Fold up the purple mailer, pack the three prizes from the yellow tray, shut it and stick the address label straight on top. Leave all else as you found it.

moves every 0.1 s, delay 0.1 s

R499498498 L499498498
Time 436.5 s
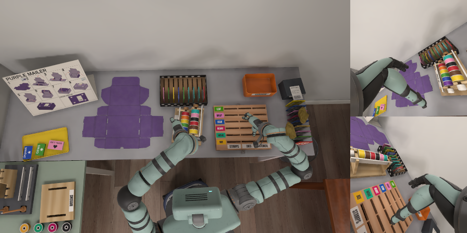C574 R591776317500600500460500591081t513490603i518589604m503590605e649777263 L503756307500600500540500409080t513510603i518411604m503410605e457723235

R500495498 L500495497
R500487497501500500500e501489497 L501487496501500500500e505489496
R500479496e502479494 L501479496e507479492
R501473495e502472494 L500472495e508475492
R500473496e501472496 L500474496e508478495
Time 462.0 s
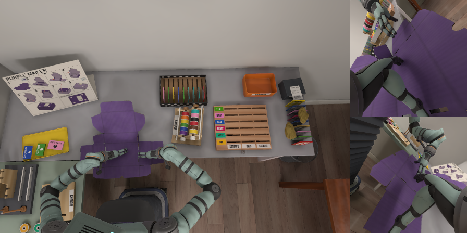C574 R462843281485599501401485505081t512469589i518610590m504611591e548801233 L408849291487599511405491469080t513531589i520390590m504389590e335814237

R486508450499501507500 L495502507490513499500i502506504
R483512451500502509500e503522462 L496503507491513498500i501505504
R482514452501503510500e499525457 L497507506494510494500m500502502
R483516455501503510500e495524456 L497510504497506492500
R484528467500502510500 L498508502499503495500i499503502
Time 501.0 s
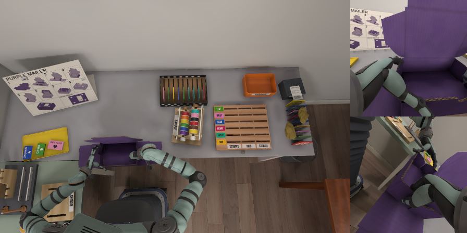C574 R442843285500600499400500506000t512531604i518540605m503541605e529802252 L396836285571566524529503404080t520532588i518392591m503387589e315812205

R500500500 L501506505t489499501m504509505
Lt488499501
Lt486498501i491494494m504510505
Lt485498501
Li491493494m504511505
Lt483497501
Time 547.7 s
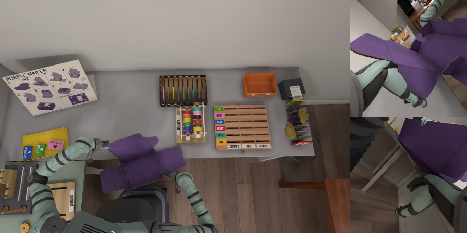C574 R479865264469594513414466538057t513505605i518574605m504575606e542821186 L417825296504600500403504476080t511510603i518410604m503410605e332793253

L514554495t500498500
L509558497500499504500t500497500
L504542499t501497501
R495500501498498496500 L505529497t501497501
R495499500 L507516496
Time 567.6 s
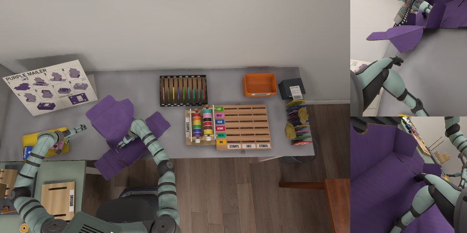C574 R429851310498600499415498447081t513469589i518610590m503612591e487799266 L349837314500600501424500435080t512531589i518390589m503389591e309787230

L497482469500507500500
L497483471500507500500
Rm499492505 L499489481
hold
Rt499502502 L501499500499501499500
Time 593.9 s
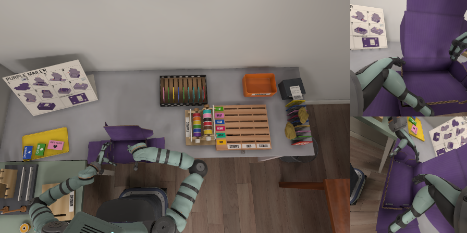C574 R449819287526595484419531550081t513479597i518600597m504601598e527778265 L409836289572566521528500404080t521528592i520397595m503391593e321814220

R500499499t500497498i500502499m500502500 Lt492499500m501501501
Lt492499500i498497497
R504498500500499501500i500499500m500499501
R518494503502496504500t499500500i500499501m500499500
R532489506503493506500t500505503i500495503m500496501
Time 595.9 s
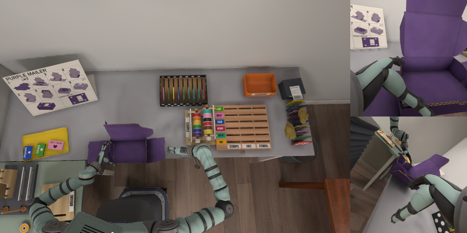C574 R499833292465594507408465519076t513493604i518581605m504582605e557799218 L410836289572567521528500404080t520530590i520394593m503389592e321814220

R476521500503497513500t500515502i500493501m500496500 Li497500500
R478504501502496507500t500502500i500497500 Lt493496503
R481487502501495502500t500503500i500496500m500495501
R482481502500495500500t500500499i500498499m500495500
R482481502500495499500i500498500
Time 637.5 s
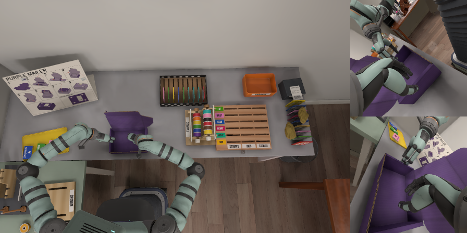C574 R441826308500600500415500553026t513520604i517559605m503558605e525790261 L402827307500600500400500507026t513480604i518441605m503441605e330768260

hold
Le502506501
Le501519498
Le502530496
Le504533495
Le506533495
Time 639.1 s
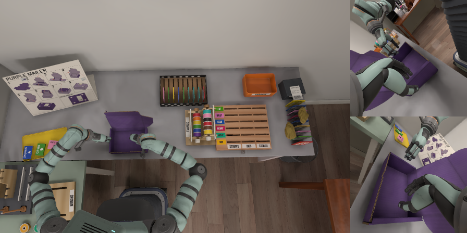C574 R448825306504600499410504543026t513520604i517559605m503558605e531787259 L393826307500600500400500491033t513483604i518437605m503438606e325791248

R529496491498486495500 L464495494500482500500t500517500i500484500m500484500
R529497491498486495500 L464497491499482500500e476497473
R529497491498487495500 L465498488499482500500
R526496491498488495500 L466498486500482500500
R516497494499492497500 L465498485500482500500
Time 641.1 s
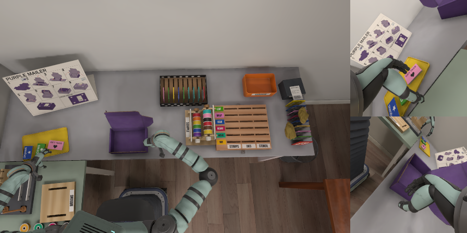C574 R466824300515599498402515513026t513520604i517559605m503558605e539782255 L316824279500600500490500401070t512502604i518420605m503420606e297758188

hold
L501498499
hold
hold
hold
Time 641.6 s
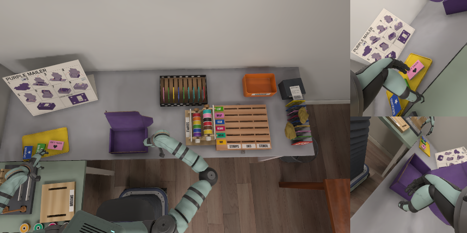C574 R466824300515599498402515513026t513520604i517559605m503558605e539782255 L316824279500600500490500400070t512502604i518420605m503420606e297758188

hold
R502499499
L502497499
hold
R501498499
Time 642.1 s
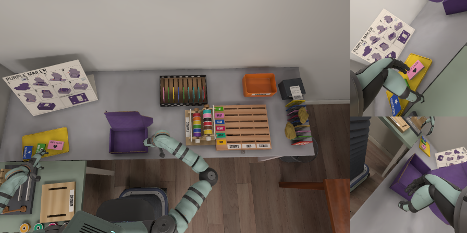C574 R467824300515599498402515513026t513520604i517559605m503558605e540782255 L316824279500600500490500400070t512502604i518420605m503420606e297758188

hold
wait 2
R501499497 B502500500
R501499494 B504500500
R501499493 B506500500
R501499492 B508500500
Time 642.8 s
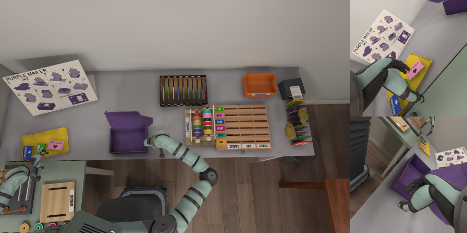C574 R467824300515599498402516513026t513520604i517559605m503558605e540782256 L316824280500600500490500400070t512502604i518420605m503420606e297758189

R501499490 B510500500
R500499488 B512500500
R500499487 B513500500
R501499486 B514500500
R501498485 B515500499
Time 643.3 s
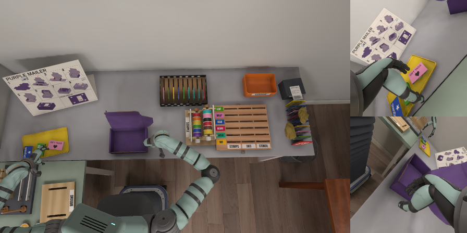C574 R466824300515599498402515514026t513520604i517559605m503558605e543781260 L316824287500600500490500400070t512502604i518420605m503420606e297758196

R501498484 B515500499
R501499484 B515500500
R500499484 B515500500
R501499484 B515500500
R501499485e503503494 B515500500
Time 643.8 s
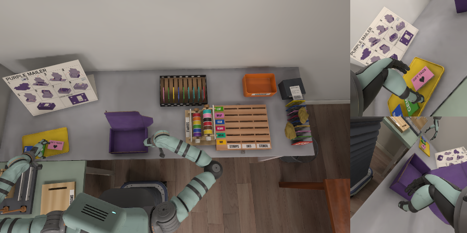C574 R467824300515599498402515514026t513520604i517559605m503558605e547781265 L316824295500600500490500400070t512502604i518420605m503420606e297758205

R500498486 B514500500
R501499487 B512500500
R501499488 B511500500
R501498490 B510500499
R501499492 B508500499
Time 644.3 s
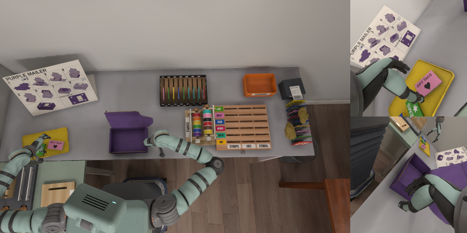C574 R467824301515599498402515514026t513520604i517559605m503558605e548781269 L316824303500600500490500400070t512502604i518420605m503420606e297757212

R501499494 B505500500
R500498495 B503500500
hold
hold
hold
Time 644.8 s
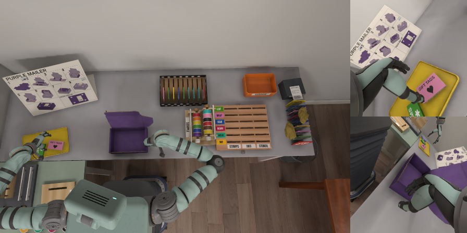C574 R467824301515599498402516514026t513520604i517559605m503558605e549781270 L316824305500600500490500400070t512502604i518420605m503420606e297757213

hold
L501516499
L500534498
L500539498e498524507
Re500501500 L501537497501501500500e499537500
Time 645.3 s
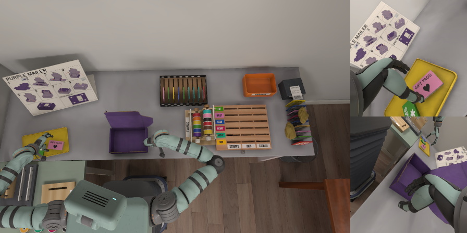C574 R467824301515599498402515514026t513520604i517559605m503558605e549781270 L316834304500600499490499400070t512502604i518420605m503420606e297762216

L501530498
L502520498
L502510498500500500500
hold
hold
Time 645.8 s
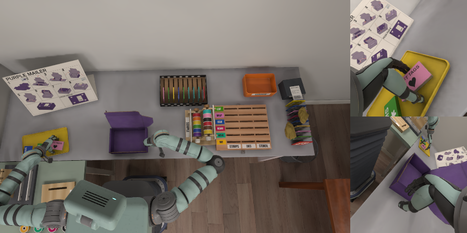C574 R467824301515599498402516514026t513520604i517559605m503558605e549781270 L316847304500600500489500401070t512502604i518420605m503420605e297772216

Lt500496500i500503500m500503500
L500499499t500491500i500509500m500508500
Lt500487500i500512500m500512500
Lt500498500i500501500m500501500
Lt500494500i500503500m500502500
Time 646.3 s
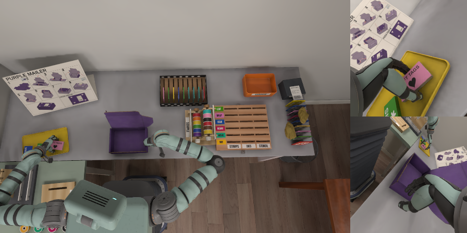C574 R467824301515599498402515514026t513520604i517559605m503558605e549781270 L316847304500600500489500401053t513493604i518429605m503427605e297772216

Lt501490500i500506500m500503500
Lt501487500i500509500
Lt501489499m500505499
L500498499i500508500
L500492499
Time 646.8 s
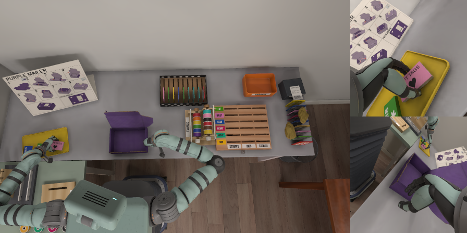C574 R467824301515599498402515514026t513520604i517559605m503558605e549781270 L316846304500600500489500401049t513491605i518429606m503428605e297772216

L500484499m500504500
L500472499t500489499
L501464499
L502475499
hold
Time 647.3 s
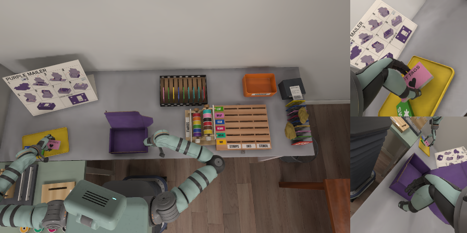C574 R467824301515599498402515514026t513520604i517559605m503558605e549781270 L316834304500600500489500401049t513491604i518429606m503429605e297758216

hold
L500498499
hold
L505497499
L524495499498499500500
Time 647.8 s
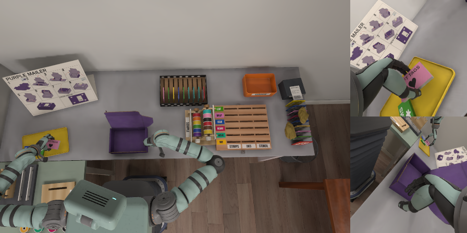C574 R467824301515599498402516514026t513520604i517559605m503558605e549781270 L316834304500600500489500401049t513491604i518429606m503429605e297758217

L543492500496499500500
L552491501495498500500
L554491500495498500500
L553490500495498500500
L552490501495499500500
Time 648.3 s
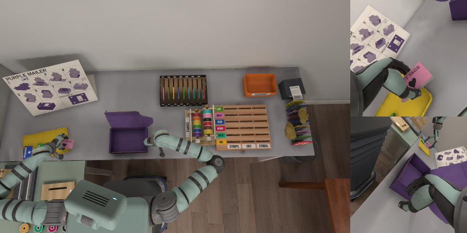C574 R467824301515599498402516514026t513520604i517559605m503558605e549781270 L346830304499600490493490401049t512491604i518429606m503429605e297769227

L553491501495499499500
L553491501495498499500
L552490501496498500500
L552490500497499500500
L553491500500499500500e531522548
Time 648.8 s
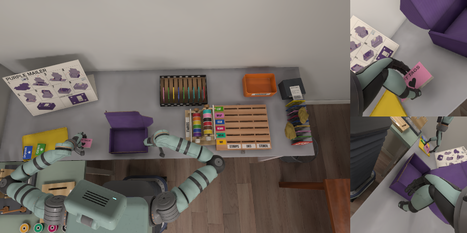C574 R467824301515599498402516514026t513520604i517559605m503558605e549781270 L372826305500599483496483402049t512491604i518429606m503429605e306784252

L553491500502498500500e535520547
L552493500503498500500e539515545
L552495501503498500500e543511543
L552497502504498500500e546508539
L552498501504498500500e549506535
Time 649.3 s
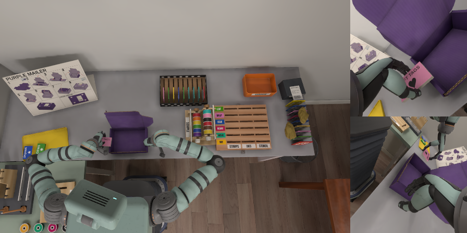C574 R467824301515599498402516514026t513520604i517559605m503558605e549781270 L405824306499599489500489401049t512491604i518429606m503429605e329792277

L552499501504498499500e550505530
L551503501504498499500e550506523
L545515502505499500500e545515511
L536530502505499499500
L520542502504499499500
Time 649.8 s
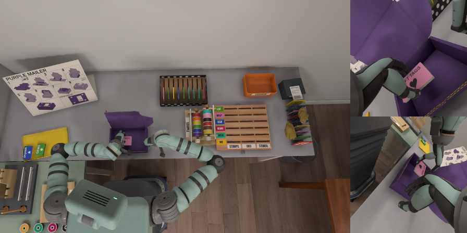C574 R467824301515599498402515514026t513520604i517559605m503558605e549781270 L428832308499600496502496400049t512491604i518430606m503429605e354798286

L506545502504500499500
L500534500503500499500
L498518500t501492500i499506500m500502500
L497506500t500497500i500502500m500501500
L497503499t501500500i500499500m500499500
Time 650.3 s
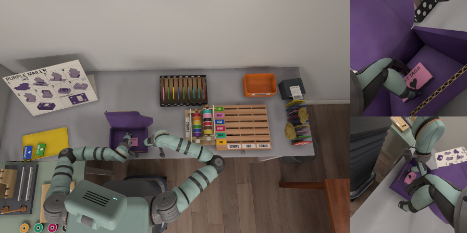C574 R467824301515599498402515514026t513520604i517559605m503558605e549781270 L430846309500600501503501400049t512492605i518430606m503429605e356806282

Lt500501500i500498500m500498500
Lt500502500i500498500m500498500
Lt500502500i500498500m500497500
Lt500507500i500494500m500494500
Lt500508500i500490500m500490500
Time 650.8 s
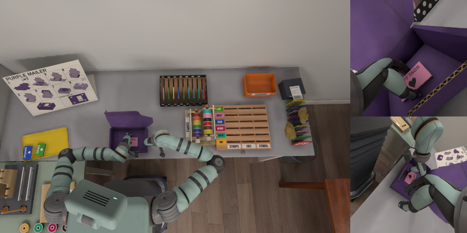C574 R467824301515599498402515514026t513520604i517559605m503558605e549781270 L430847309500600500503500400056t512495605i518426606m503425605e355806282

Li500490499m500490500
Li500496499m500492500
Li500501500
Lm501498500
hold
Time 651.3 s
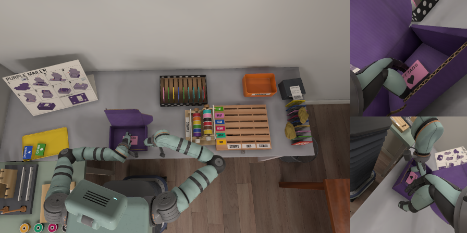C574 R467824301515599498402515514026t513520604i517559605m503558605e549781270 L430847309500600500503500400071t512501604i518419605m503416605e355806281

Lm501500500
Lm500501500
Lm500502500
Lm500503501
hold
L499500500m500503501
Lm500503500
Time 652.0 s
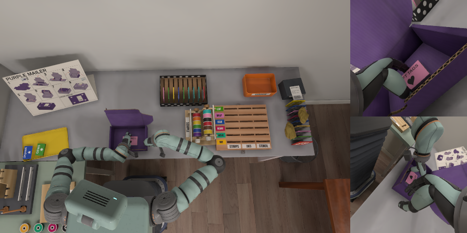C574 R467824301515599498402515514026t513520604i517559605m503558605e549781270 L430847309500600500503500400070t512501604i518420606m504417605e355806282

Lm499503500
L499500499
hold
hold
hold
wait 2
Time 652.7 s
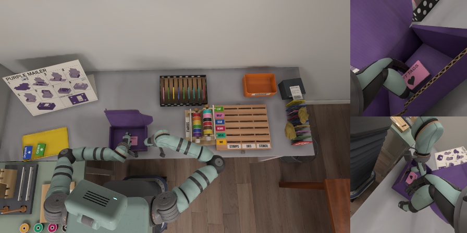C574 R467824301515599498402515514026t513520604i517559605m503558605e549781270 L430847309500600500503500400069t512501604i518420606m503420605e355806282

L498478500497500500500e499488508
L496456502495500500500e498478514
L488450503494500500500e492474514
L477455501493500500500t500503500i500497500m500497500
L464470499493500500500t500508499i500492499m500491500
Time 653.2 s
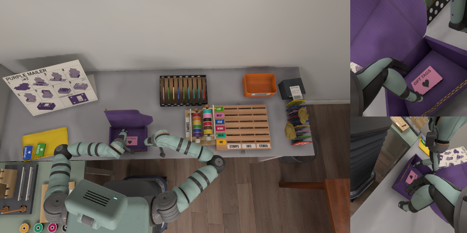C574 R467824301515599498402515514026t513520604i517559605m503558605e549781270 L424828310500600492503492400069t512502604i518419606m503420605e351795287

L453485498493500500500t500513496i500487496m500486497
L448493497493500500500i500490496
L447497497494500500500i500495497e455496473
L448499496494500501500e458497469
L448500496494500501500e460494468
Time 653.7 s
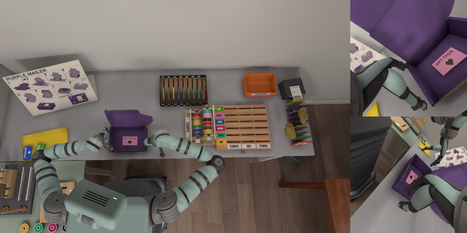C574 R467824301515599498402515514026t513520604i517559605m503558605e549781270 L397824309501598480503480402080t512514601i518410604m503406602e326790275

L448501495494500500500e463492465
L449502494494500500500e466490464
L449502494495499501500e470488463
L449503493497499501500i500497498e473488461
L449503492i500497498e475487457
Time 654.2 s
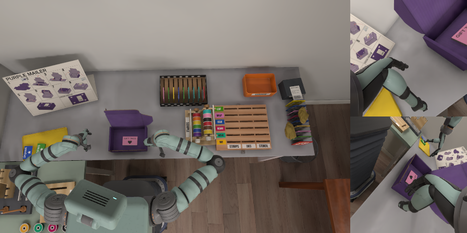C574 R467824301515599498402515514026t513520604i517559605m503558605e549781270 L365826305501595470503470405080t512515600i518410604m503406602e307784253

L449503492501500501500i500497498
L450502492503500501500
L450503492504500500500
L450503492504500500500e489480458
L449503492504500501500e493482462
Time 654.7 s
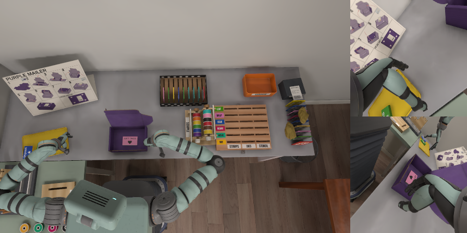C574 R467824301515599498402515514026t513520604i517559605m503558605e549781270 L340828302501597475503475403080t512515600i518410604m503406602e298773228

L449504491504500501500e496486465
L450504491504500501500e499496469
L450503491504500501500e501507471
L449503491504500501500
L450504490504499501500
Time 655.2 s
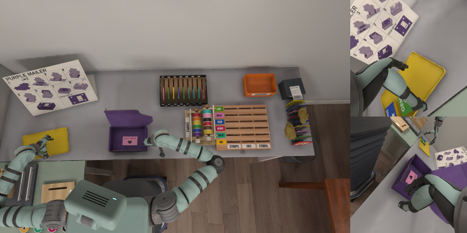C574 R467824301515599498402515514026t513520604i517559605m503558605e549781270 L311830298501599483503483401080t512515600i518410604m503406602e297772211

L450504491504499501500
L450504491504500501500
L450503491504500501500
L450503492504500500500
L455504492503500500500
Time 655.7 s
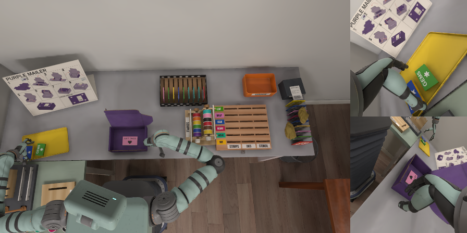C574 R467824301515599498402515514026t513520604i517559605m503558605e549781270 L283832294501600492503492400080t512515600i518410604m503406602e299779204

L474503494i500497498
L493500498i500497498
Li500497498
hold
hold
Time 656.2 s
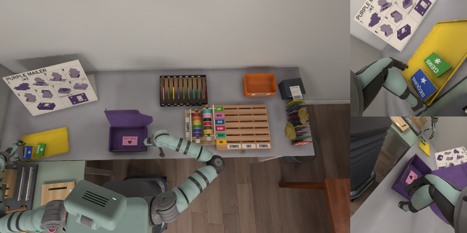C574 R467824301515599498402515514026t513520604i517559605m503558605e549781270 L276833293500600493503493400080t512515600i518410604m503406602e299781204

hold
L502499499
hold
L502498499
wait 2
L500512499505500500500t500499501i500499500m501501502
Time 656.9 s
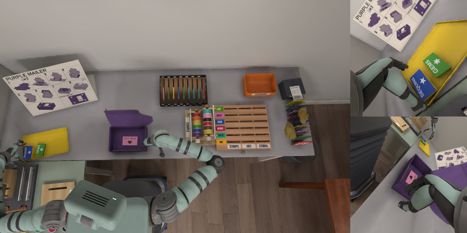C574 R467824301515599498402516514026t513520604i517559605m503558605e549781270 L276834293500600493503492400080t512515600i518410604m503406602e299781204

L500525499508500500500t500499500i500501500m501500500
L500525500t500495501i500504501m500501500
L501518502502500501500t501498501i500499500m500501500
L501509509t500498501i500501500m500502501
L501503514t500503500i500497499m500501501
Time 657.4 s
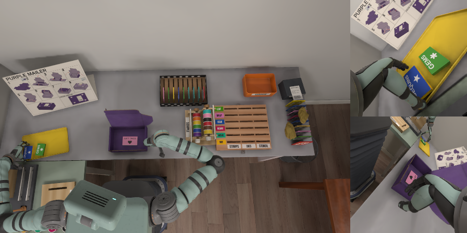C574 R467824301515599498402516514026t513520604i517559605m503558605e549781270 L276845294500600500503500400080t513512602i518411604m503407603e302791205

L501502509t500501500i501500500m500499500
L501504501t500497501i500502501m500501500
L501502499t500490503i500507503m500503501
L500499500t500490503m500504501
Lt500491502i500507502m500504501
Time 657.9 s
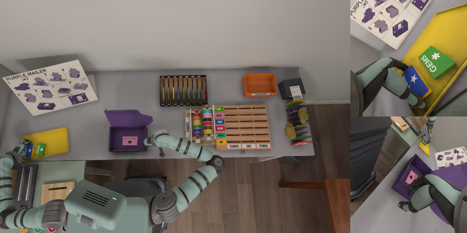C574 R467824301515599498402516514026t513520604i517559605m503558605e549781270 L276847297500600500503500400080t513509603i518414605m504409604e302792208

L501499500t500493502m500503501
Lt500488503i500510501m500508501
L501498499t501487503i500510501
L501493498i500509500
L501485498t501487503i499507500e498495499
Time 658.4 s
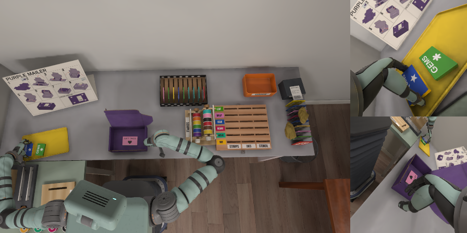C574 R467824301515599498402515514026t513520604i517559605m503558605e549781270 L276846298500600500503500400078t512508604i518417606m503418605e302792207

L501471499
L501464499
L501475500
hold
hold
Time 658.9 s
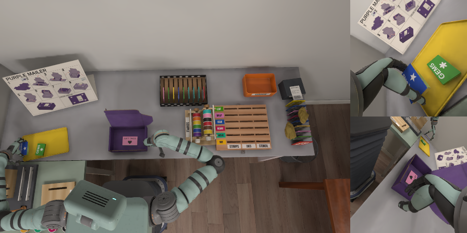C574 R467824301515599498402515514026t513520604i517559605m503558605e549781270 L276834298499600500503500400077t513506605i517417605m504416605e300786206

L501498499
hold
L505497499500501500500i500508502m500504501
L522495501500506500500
L541494503500512500500
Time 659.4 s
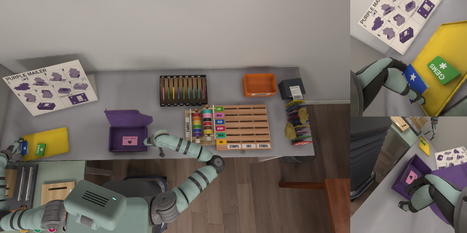C574 R467824301515599498402516514026t513520604i517559605m503558605e549781270 L278834298500600500501500400077t513506605i517417605m504416605e300785206

L550493503500515500500
L552493503500515499500
L552493504500515499500
L551493504500515500500
L552493504500516500500
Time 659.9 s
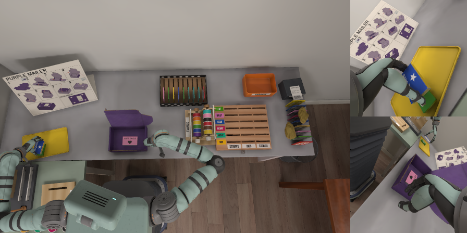C574 R467824301515599498402516514026t513520604i517559605m503558605e549781270 L305831300499600500474500403077t513506605i518417605m504417606e300783206

L552493504500516499500t499490502e499503513
L551492503500515499500
L551492503500515499500
L552493504500515499500
L552493504500515499500
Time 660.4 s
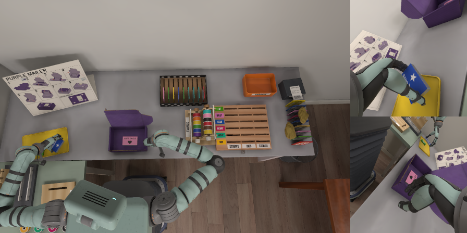C574 R467824301515599498402516514026t513520604i517559605m503558605e549781270 L333829303500600500448500415077t512506604i518417606m504417606e299783216

L551493504500516500500e502506530
L551493504500516500500e505510534
L551492504500515499500e507512535
L552492504500515499500e510514538
L552493504500515499500e514516540
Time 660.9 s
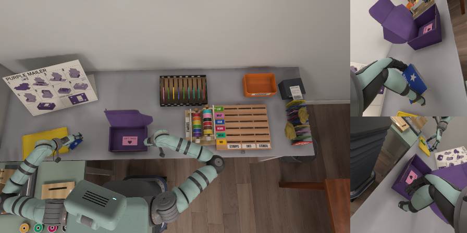C574 R467824301515599498402516514026t513520604i517559605m503558605e549781270 L360826306499600500426499433077t512506604i518417606m504417606e302788234

L552493503500516499500e518516542
L552493503500516499500e521515543
L551494503500515499500e525515543
L551496503501515500500e529514541
L551498503501515500500e533513539
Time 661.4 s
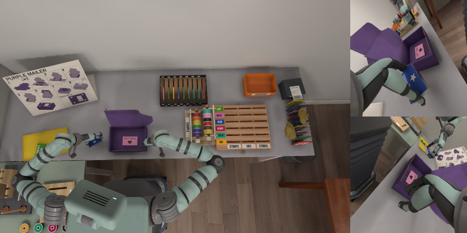C574 R467824301515599498402516514026t513520604i517559605m503558605e549781270 L389823308499600499409499458077t512506604i518417606m504417606e314796257

L551498502500515499500e536512537
L551499502500515499500t501490502i500508501
L551500502500515499500
L549501502500514499500
L543511501501513500500
